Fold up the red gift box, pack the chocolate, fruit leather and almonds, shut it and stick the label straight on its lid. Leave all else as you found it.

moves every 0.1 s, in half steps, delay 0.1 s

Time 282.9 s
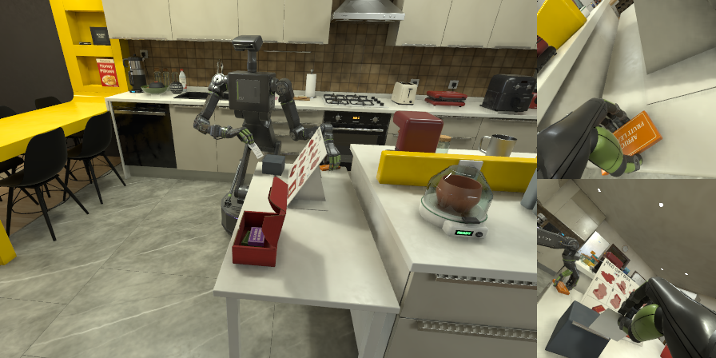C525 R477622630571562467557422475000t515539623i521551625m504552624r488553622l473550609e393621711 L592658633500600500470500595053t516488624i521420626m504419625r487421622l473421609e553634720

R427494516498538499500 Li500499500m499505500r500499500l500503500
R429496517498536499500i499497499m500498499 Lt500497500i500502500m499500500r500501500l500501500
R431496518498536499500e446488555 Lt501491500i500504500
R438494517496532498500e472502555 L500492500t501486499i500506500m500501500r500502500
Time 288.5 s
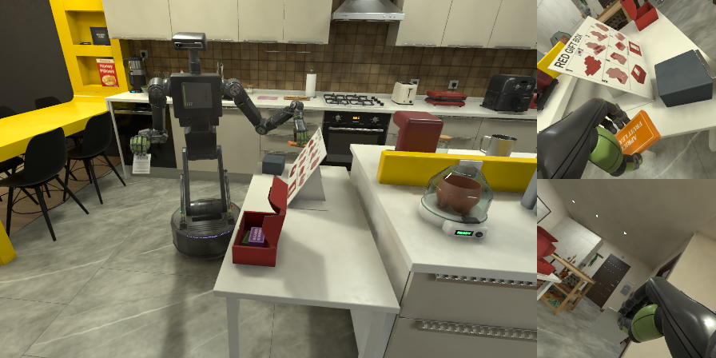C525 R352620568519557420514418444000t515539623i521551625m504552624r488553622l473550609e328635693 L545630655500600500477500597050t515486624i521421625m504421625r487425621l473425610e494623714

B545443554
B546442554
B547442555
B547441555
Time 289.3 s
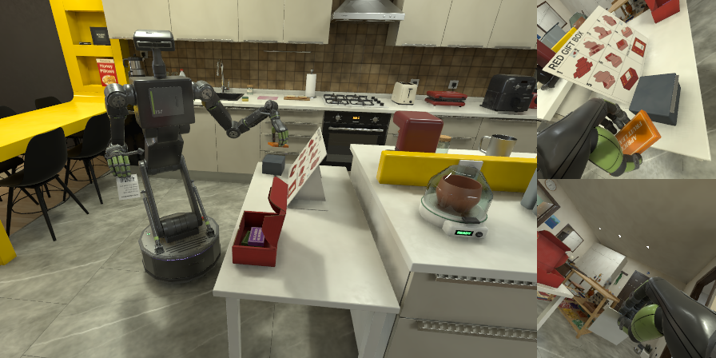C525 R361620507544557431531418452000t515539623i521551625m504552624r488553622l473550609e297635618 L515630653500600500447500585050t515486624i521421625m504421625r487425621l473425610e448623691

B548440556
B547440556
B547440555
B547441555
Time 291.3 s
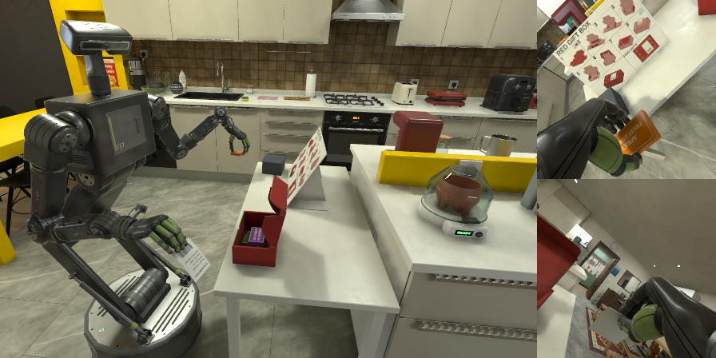C525 R445620402579557478555418485000t515539623i521551625m504552624r488553622l473550609e324635440 L462630613500600500404500527050t515486624i521421625m504421625r487425621l473425610e385623596

B524468529
B521471526
B519474523
B517477521
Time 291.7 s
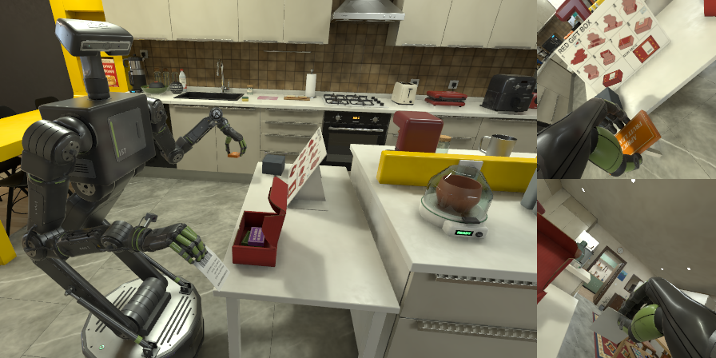C525 R459621394580557485557418490000t515539623i521551625m504552624r488553622l473550609e336635421 L458630606500600500402500519050t515486624i521421625m504421625r487425621l473425610e383623582

B515480519
B513482516
B511485514
B509488511
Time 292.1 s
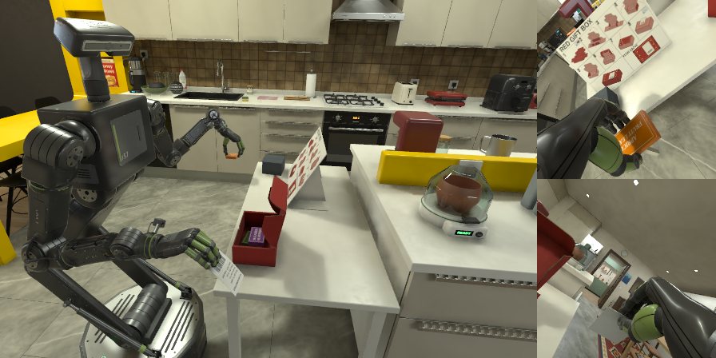C525 R469620390581557489557418493000t515539623i521551625m504552624r488553622l473550609e344635410 L456630602500600500401500514050t515486624i521421625m504421625r487425621l473425610e382623573

B507491508
B504494505
B502497503
hold
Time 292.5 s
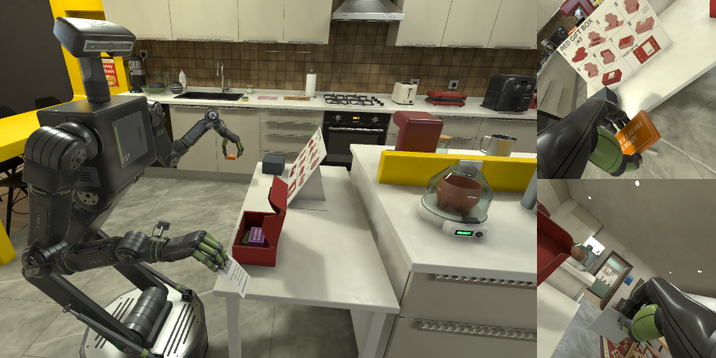C525 R473621389581557491557418494000t515539623i521551625m504552624r488553622l473550609e349635405 L455630600500600500401499512050t515486624i521421625m504421625r487425621l473425610e382623569

hold
hold
hold
hold
Lt500486498r500501500e487492510
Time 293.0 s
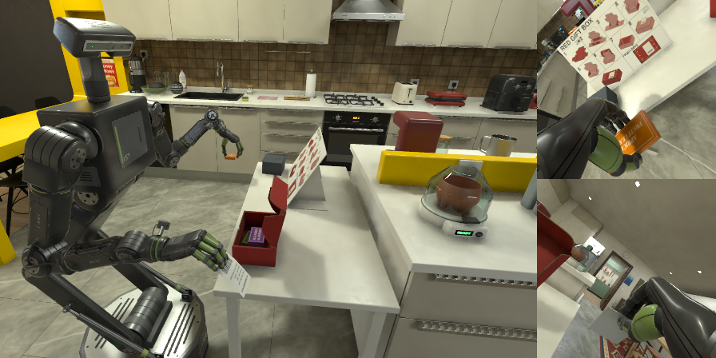C525 R472620389581557491557418494000t515539623i521551625m504552624r488553622l473550609e349635404 L455630600500600500401500512050t515486624i521421625m504421625r487425621l473425610e382623569

Le465478524
L498498499e453468532
Le453462534
Le454458535
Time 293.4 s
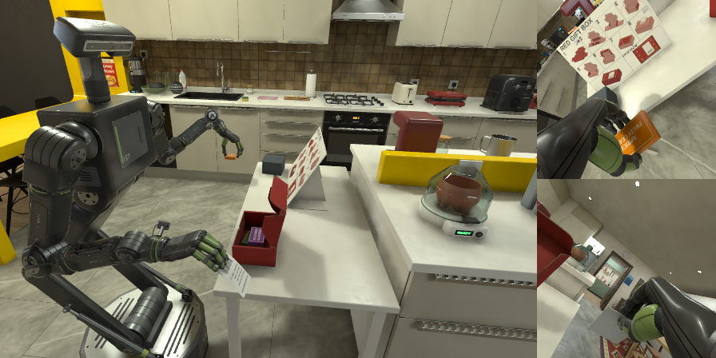C525 R472620389581557491557418494000t515539623i521551625m504552624r488553622l473550609e349635404 L455630600499600500401499512050t515486624i521421625m504421625r487426621l473425610e376619573

L501498498e459456534
L500498500e462452532
Le465450530
L500496500500498500500e467448529
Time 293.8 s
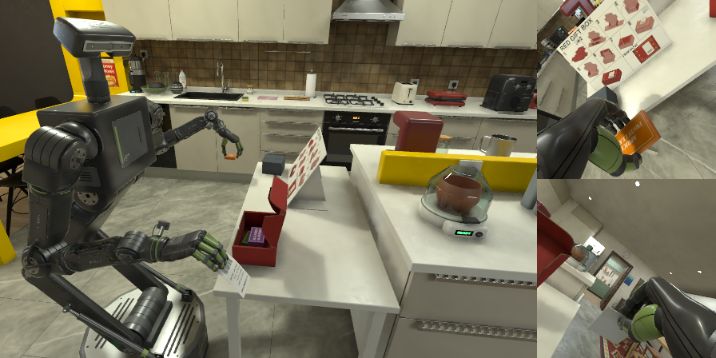C525 R472620389581557491557418494000t515539623i521551625m504552624r488553622l473550609e349635404 L455630600500600500401500512050t515486624i521421625m504421625r487426621l473425610e365606582

Le472446529
Le475444526
L501498498e479444523
Le481442522
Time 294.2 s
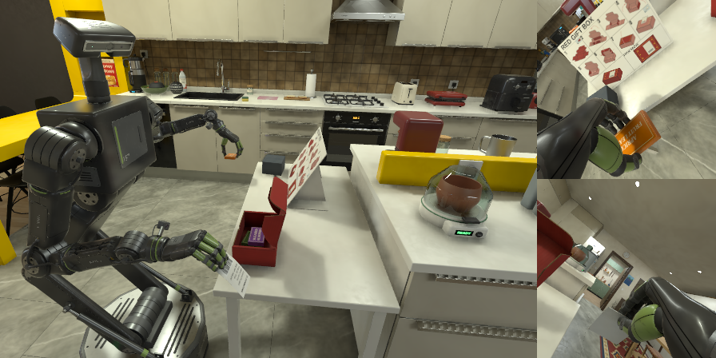C525 R472620389581557491557418494000t515539623i521551625m504552624r488553622l473550609e349635404 L455630600499600500401499511050t515486624i521421625m504421625r487426621l473425610e361598586

L500498500e486442522
L503496493501500494500e484462511
L507494479500498485500e479496493
L509494465500496476500
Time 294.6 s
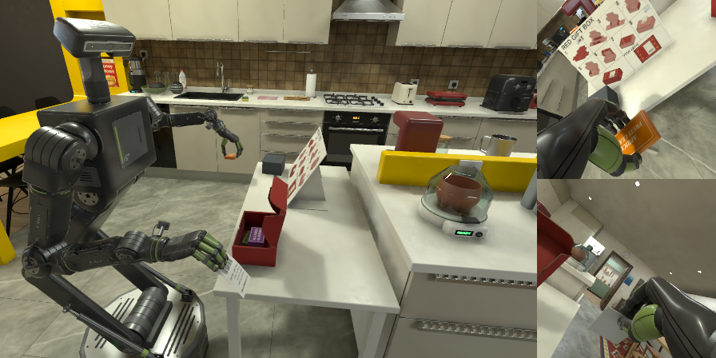C525 R472620389581557491557418494000t515539623i521551625m504552624r488553622l473550609e349635404 L456630599503600500401503512050t515486624i521421625m504421625r487426621l473425610e356587590

L513494455498496469500
L515494450498496464500
L516494448499496462500
L514496447499496462500
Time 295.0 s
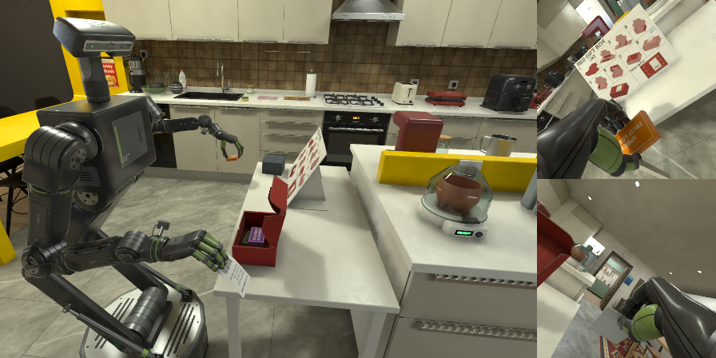C525 R472620389581557491557418494000t515539623i521551625m504552624r488553622l473550609e349635404 L459629590526596499404526508050t515486624i521421625m504421625r487426621l473425610e348597581

L516496448499496462500
L516496448497496462500e476548444
L517496446497496462500e479544443
L516496448499496462500e483540444
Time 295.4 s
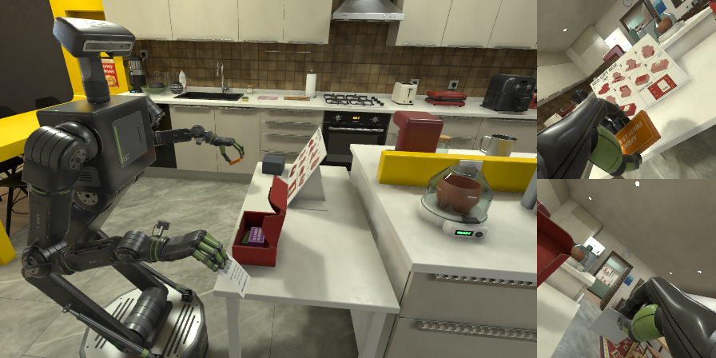C525 R472620389581557491557418494000t515539623i521551625m504552624r488553622l473550609e349635404 L463628580550587500413550506050t515486624i521421625m504421625r487426621l473425610e344606572

L517496446499496462500e487530455
L517496451498498464500e488506482
L516496459498498469500e496460535
L513500464499496473500e509434574
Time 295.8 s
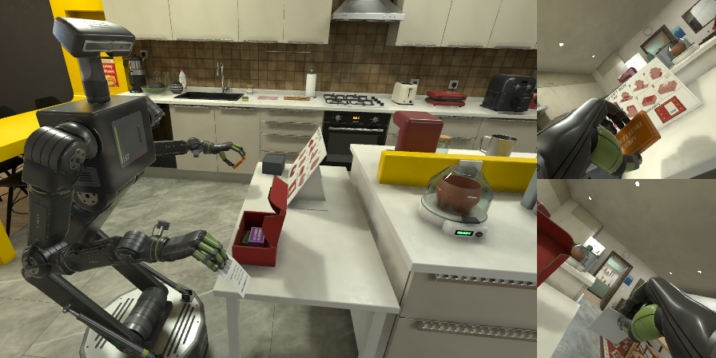C525 R472620389581557491557418494000t515539623i521551625m504552624r488553622l473550609e349635405 L467627569572570500430572503050t515486624i521421625m504421625r487426621l473425610e341612562

L515502461499496471500e522456560
L516498453498496464500
L518496449497496462500
L519494447499496462500e532550477
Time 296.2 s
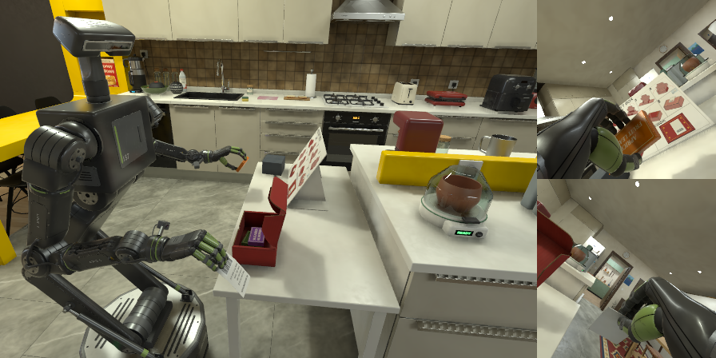C525 R472620389581557491557418494000t515539623i521551625m504552624r488553622l473550609e349635404 L471626560587548502452588500050t515486624i521421625m504421625r487426621l473425610e347606573

L516496437500498485500e515552461
L513498421500500515500e490560424
L508496427500502526500
L505488443501506518500e486546413
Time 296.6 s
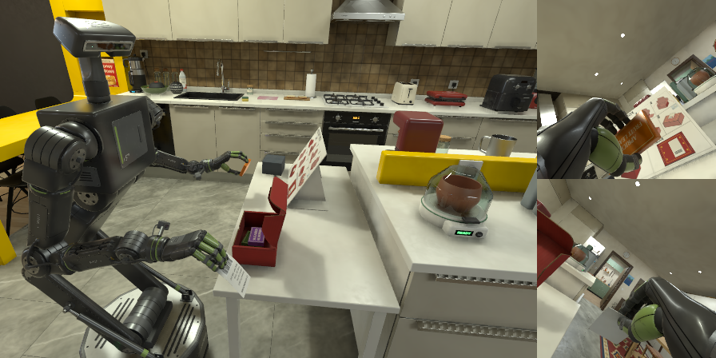C525 R472620389581557491557418494000t515539623i521551625m504552624r488553622l473550609e349635405 L474626548590543504457590499050t515486624i521421625m504421625r487426621l473425610e348616563

L505488459501506512500e511498514
L505496467501502512500e530466581
L503506473502502516500e535466581
L504502471500502515500e537476560
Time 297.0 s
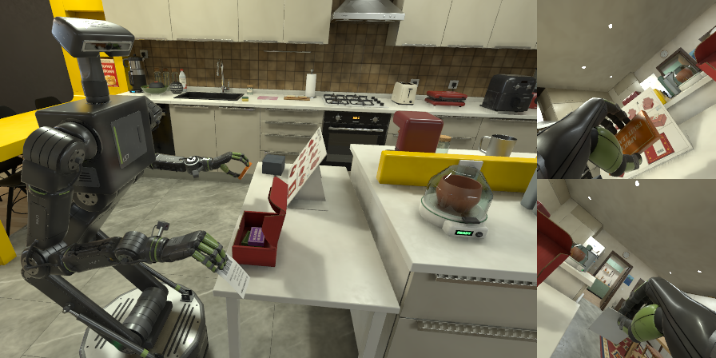C525 R472620388582557491557418494000t515539623i521551625m504552624r488553622l473550609e349635404 L474625538585553502447585500050t515486624i521421625m504421625r487426621l473425610e349618561

L506498450500502520500e561482560
L509496425501502529500e594492554
L511500409502504536500
L511500404502506540500
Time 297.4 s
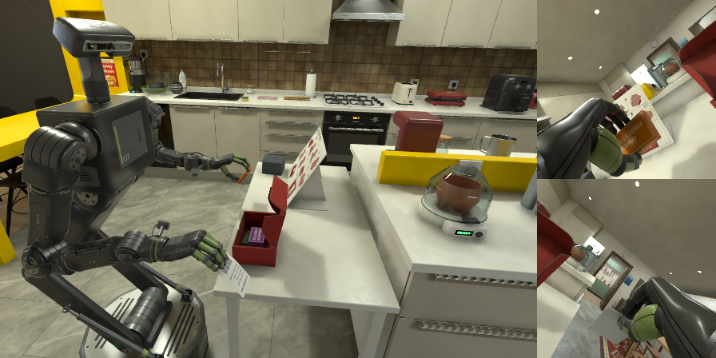C525 R472620389581557491557418494000t515539623i521551625m504552624r488553622l473550609e349635405 L475626527576565501435576501050t515486624i521421625m504421625r487426621l473425610e362615574

L509500404504506541500
L507500403503506538500
L507500409503506538500
L506502417503506538500e603540410
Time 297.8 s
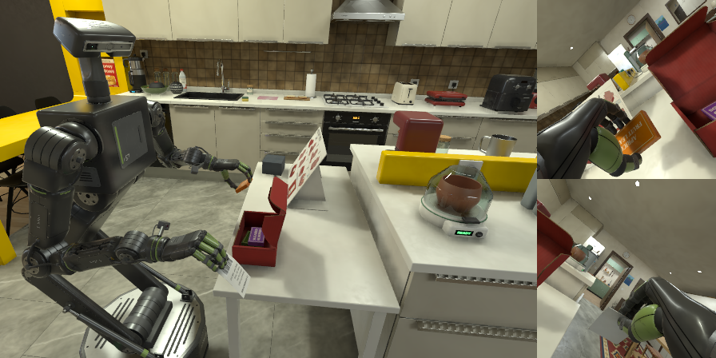C525 R473620389581557491557418494000t515539623i521551625m504552624r488553622l473550609e349635405 L477627507554584500416554504050t515486624i521421625m504421625r487426621l473425610e387625566

L504506421501504538500e595526408
L503508423501504538500
L503508423501504538500
L502508425503504538500
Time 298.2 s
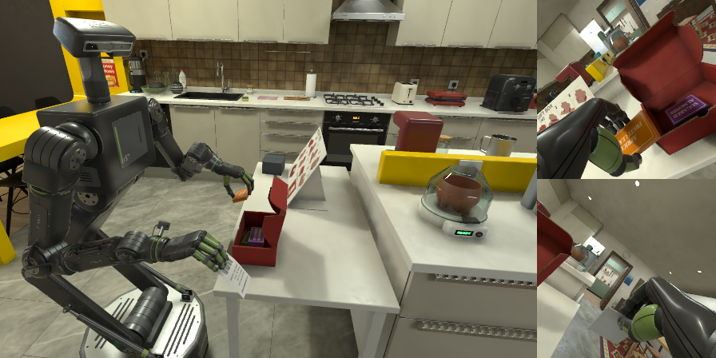C525 R473620389581557491557418494000t515539623i521551625m504552624r488553622l473550609e349635405 L477629489528596500404528507050t515486624i521421625m504421625r487426621l473425610e407632546

L506508422503504534500e572486420
L512508418501504527500e580468447
L522510416501502518500e581458464
L534512417e576454470
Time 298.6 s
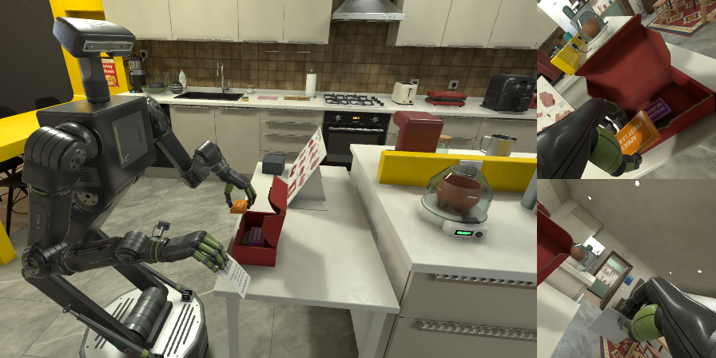C525 R473620388581557491557418494000t515539623i521551625m504552624r488553622l473550609e349635405 L477632472503600501401503511050t515486624i521421625m504421625r487426621l473425610e423629529

L544510430e568452479
L549508452e554456486
L539504476i500507499m500506498r500501500e530474491
L517500492
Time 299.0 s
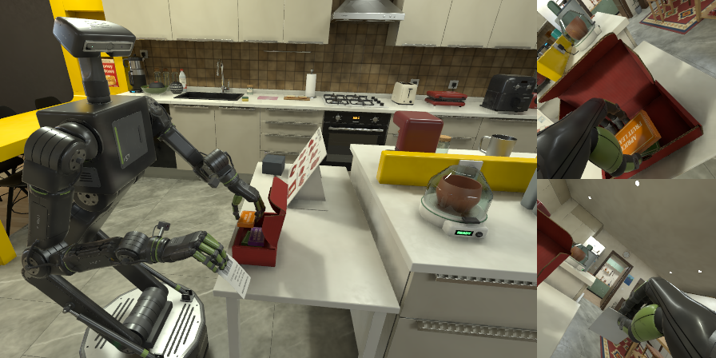C525 R473621388581557491557418494000t515539623i521551625m504552624r488553622l473550609e349635405 L486634457500600502401500511050t515486624i521421625m504421625r487426621l473425610e438619524

hold
hold
hold
hold
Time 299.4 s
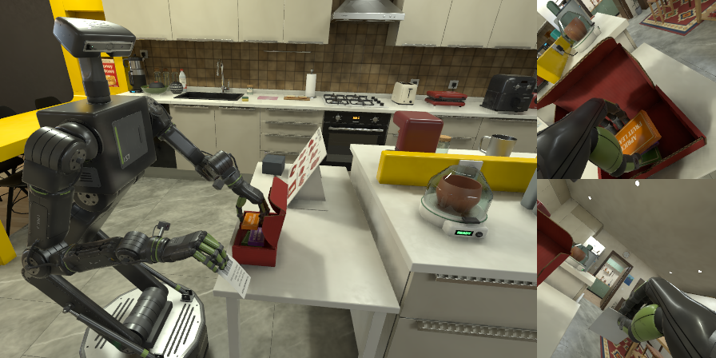C525 R473621388581557491557418494000t515539623i521551625m504552624r488553622l473550609e349635405 L489635456500600501401500511050t515486624i521421625m504421625r487426621l473425610e439618523

hold
L498498504
hold
L498498504
hold
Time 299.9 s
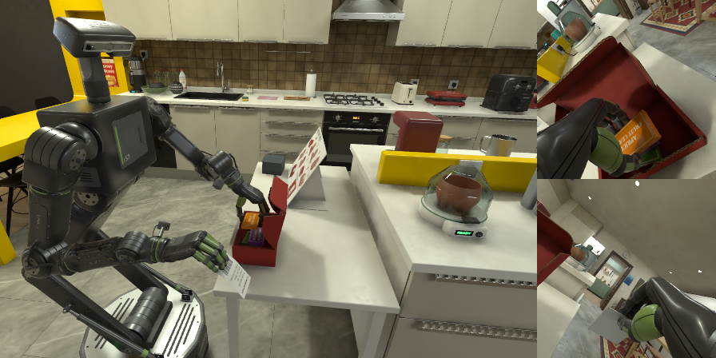C525 R473621388581557491557418494000t515539623i521551625m504552624r488553622l473550609e349635405 L488635456500600501401500511050t515486624i521421625m504421625r487426621l473425610e439618524

hold
L518510504500508500500
L533524505500516500500
L525538507500512500500
L509544504
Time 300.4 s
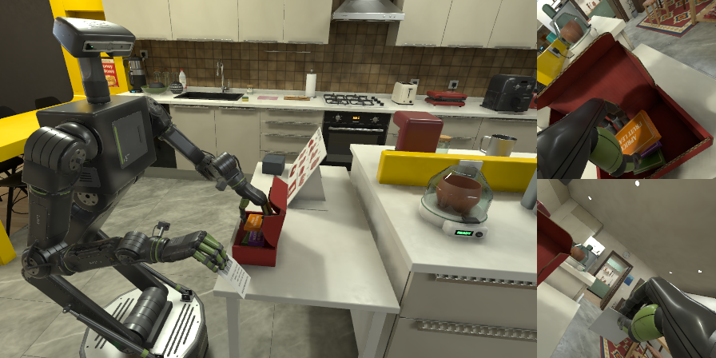C525 R473621388581557491557418494000t515539623i521551625m504552624r488553622l473550609e349635405 L492637457500600501401500516050t515486624i521421625m504421625r487426621l473425610e439618525

L500544500498502499500
L497538501
L497522501
L499510502
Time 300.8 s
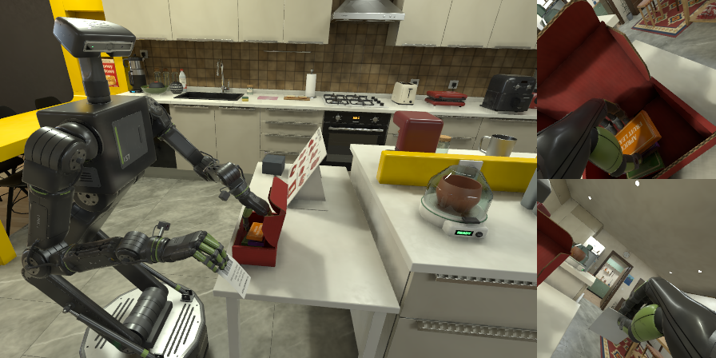C525 R473621388581557491557418494000t515539623i521551625m504552624r488553622l473550609e349635405 L493647457500600500402500519050t515486624i521421625m504422624r487427621l473425610e436620527

Lt501487499i500506500m500506500l500502500
hold
hold
hold
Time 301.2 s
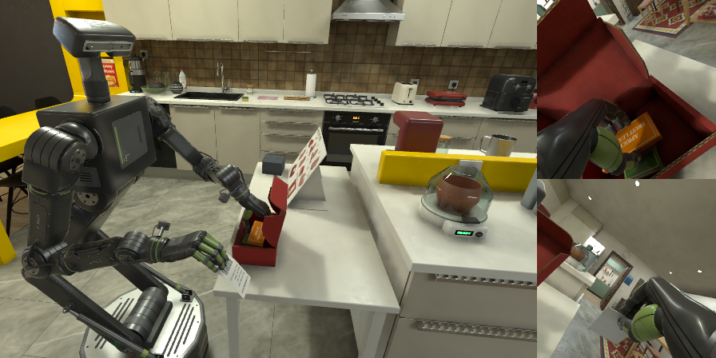C525 R473621388581557491557418494000t515539623i521551625m504552624r488553622l473550609e349635405 L494648457501600500402501519045t515482624i521424625m504422625r487427621l473427610e436620527

hold
L497508503
L497512503
L499498502500500500500
L499498502501500503500
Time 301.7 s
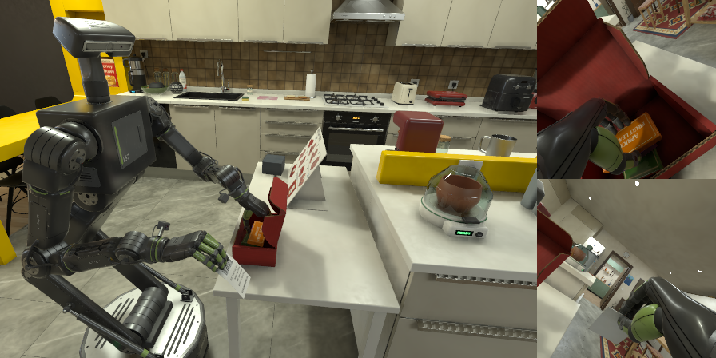C525 R472620388581557491557418494000t515539623i521551625m504552624r488553622l473550609e349635405 L494648457502600500402502519045t515483625i521424626m504422625r487427621l473427610e436621528

hold
hold
Lm500508498
hold
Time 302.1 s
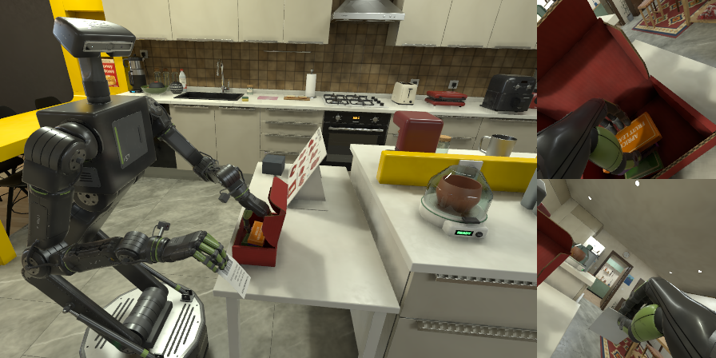C525 R473621388581557491557418494000t515539623i521551625m504552624r488553622l473550609e349635405 L494647457501600500402501519045t515482625i521424626m504422626r487427621l473427610e436620527

Lt500490498m500507498
L497498503t500495499i500502499m500503499
L495498502t500501500i500499500m500499500
L495496502t500503500i500497500m500497500r500497500l500497500
Lt500505500i500495500m500495500r500495500l500495500
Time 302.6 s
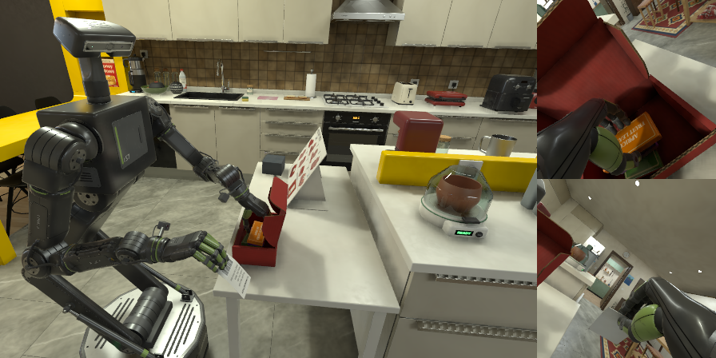C525 R473621388581557491557418494000t515539623i521551625m504552624r488553622l473550609e349635405 L493647457501600500402501519047t515483624i521423625m504421625r487427621l473427610e436621528

Lt500508500i500492500m500493500r500490500l500490500
Lt500506500i500494500m500496500r500491500l500491500
L502488501i500497500m500499500
L502474501t500501500l500496500
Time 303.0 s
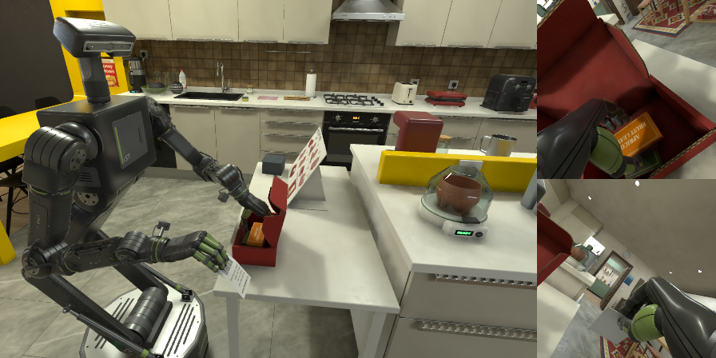C525 R473621388581557491557418494000t515539623i521551625m504552624r488553622l473550609e349635405 L493647457500600500402500519061t515491624i521415625m504415625r487416621l473416610e436621528

L499458502499494502500
L495448502499488502500t500501500i500499500m500499500r500499501l500497500
L477438503501490503500e528474495
L456426505502496505500e544456515
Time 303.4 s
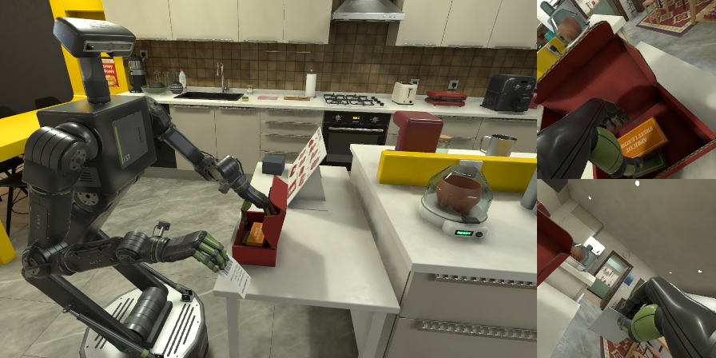C525 R473621388581557491557418494000t515539623i521551625m504552624r488553622l473550609e349635405 L491636457499600500401499513062t515492624i521415625m504414625r487414622l473411609e440617526

L446422509e540456513
L441422509501500507500e537456505
L440422509501500507500e538452499
L442420507501500507500e550428506
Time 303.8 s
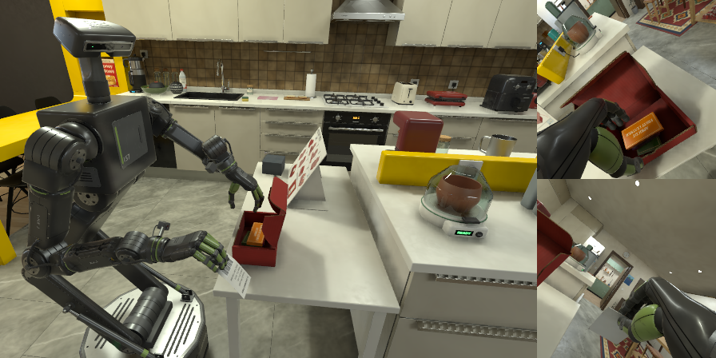C525 R473621388581557491557418494000t515539623i521551625m504552624r488553622l473550609e349635405 L481622458496600500401496512063t515492624i521414625m504414625r487414622l473411609e446610528

L456420507502500510500e563394516
L473420506503500512500e561378516
L505420502504498517500e547382507
L536418498504498521500e535382504
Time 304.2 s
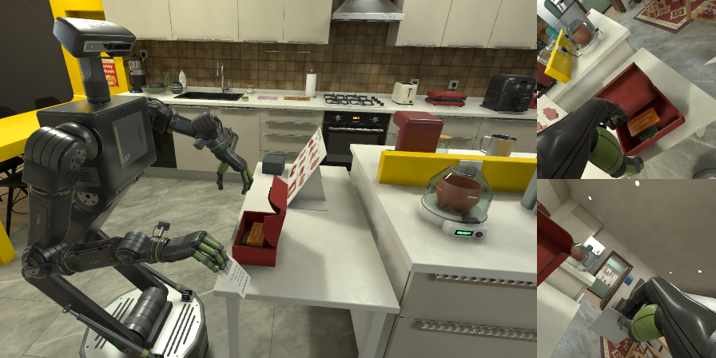C525 R473621388581557491557418494000t515539623i521551625m504552624r488553622l473550609e349635405 L474603459487599502402487512063t515492624i521414625m504414625r487414622l473411609e460584530

L550416496502498525500e525380502
L554418495502498525500e515382500
L563452495501498518500e508408497
L575500493500498511500e501444494
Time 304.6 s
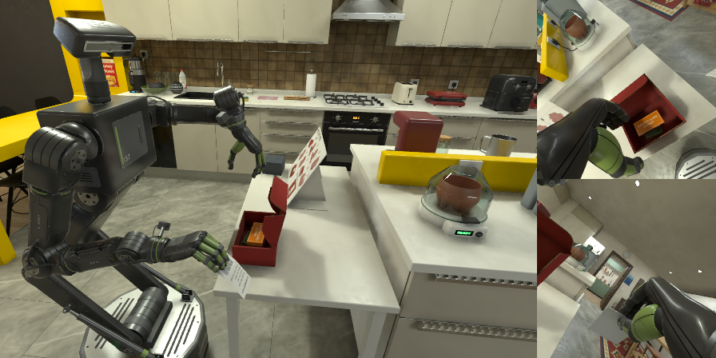C525 R473621388581557491557418494000t515539623i521551625m504552624r488553622l473550609e349635405 L483588458472596503405472510063t515492624i521414625m504414625r487414622l473411609e463564530

L584532493501498507500e501484483
L586540492500500504500e503508469
L585542489500500504500e502514461
L585544491e503514453
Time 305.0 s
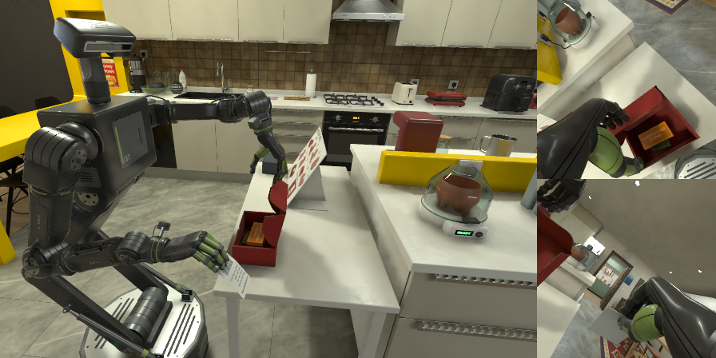C525 R473621388581557491557418494000t515539623i521551625m504552624r488553622l473550609e349636405 L501594456466594503407466509063t515492624i521414625m504414625r487414622l473411609e464558526

L569538493499500502500e502512455
L547528497499500502500e501508463
L525514498
L508504501501500498500
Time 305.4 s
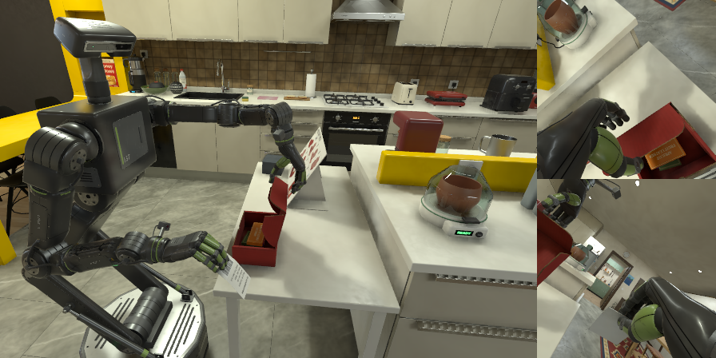C525 R473621388581557491557418494000t515539623i521551625m504552624r488553622l473550609e349635405 L515601455463593503408463509063t515492624i521414625m504414625r487414622l473411609e464560516

L499500502
hold
hold
hold
L499506502500500509500
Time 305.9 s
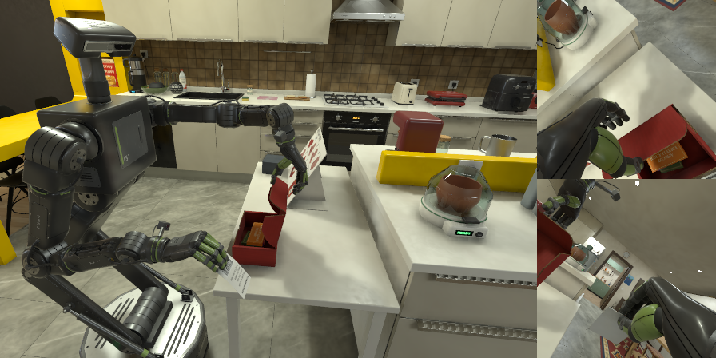C525 R473621388581557491557418494000t515539623i521551625m504552624r488553622l473550609e349635405 L515601455464593504407464509063t515492624i521414625m504414625r487414622l473411609e464560515

L502514501503500519500
L503518499502500525500
L504518500502500525500
L499516502503500523500t500495500i500505500m500505500r500505500l500503500
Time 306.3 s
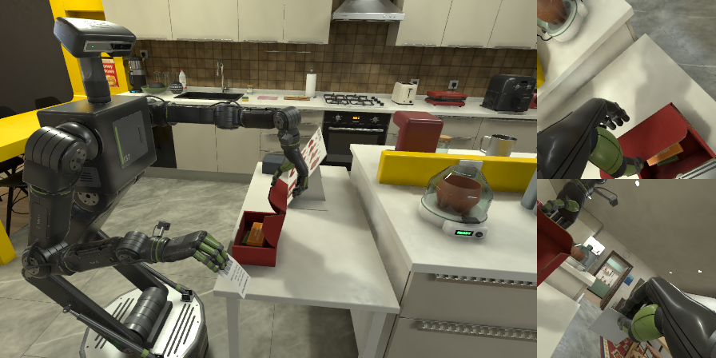C525 R473621388581558491557418494000t515539623i521551625m504552624r488553622l473550609e349635405 L516604455453588505412453509063t515492624i521414625m504414625r487414622l473411609e463560508

L490512502502500516500e489490456
L481510505500500509500t500498500i500501500m500501500l500504499e501500503
L471506507500500500500t500492500i500503500m500502500e515512550
L464506508499500493500t501488499i500505500m500503500r500502500l500504500
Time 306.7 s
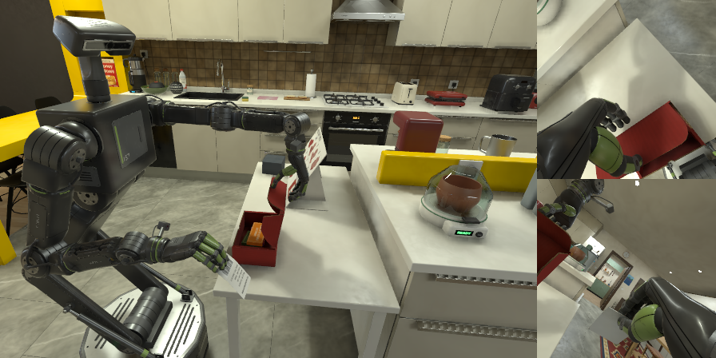C525 R473620388581557491557418494000t515539623i521551625m504552624r488553622l473550609e349634404 L514607454442581506419441508055t515489625i521418625m504418625r487419622l473416609e461559500

L459506508499500482500t501484498i500508499m500505499
L456508507498498475500i500507499m500504499r500506500l500506500
L449512506496500470500t500497500i500504500m500504500r500508500l500508500
L447514507496500465500i500503500m500504500r500508500l500507500
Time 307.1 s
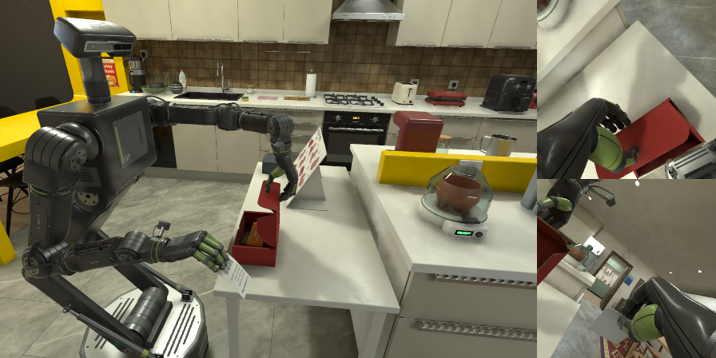C525 R473621388581557491557418494000t515539623i521551625m504552624r488553622l473550609e349635405 L506609456452587505413452508036t516475623i521425625m504422625r487422622l473421609e464563518

L448516508496500463500t499499500i500503500l500505500
L454518506496502463500t499499500m500503500r500504500l500503500
L459522504496502463500t499500500i500501500l500503500e494510539
L465524504494500463500t500499500i500501500e494512528
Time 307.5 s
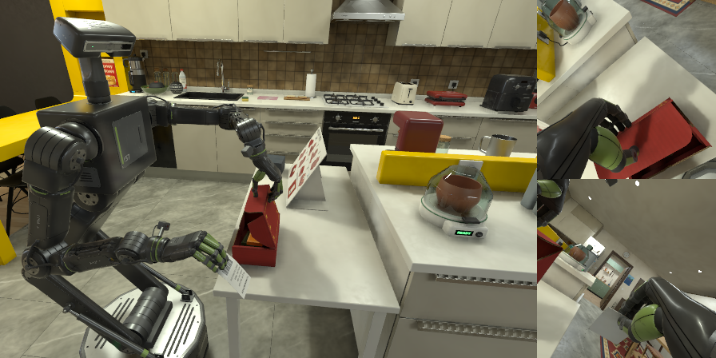C525 R473621388581557491557418494000t515539623i521551625m504552624r488553622l473550609e349635404 L496613457481598502402481509033t516476624i521428625m504427625r487430622l473429609e463567533

L468524503494500463500t500496499i500502500m500501500r500502499e495514522
L470526504496500463500t500495499i500503500m500502500r500497499l500496500
L474528504496500463500r500501500l500501500
L479528504496500463500t500497500i500501500r500500501
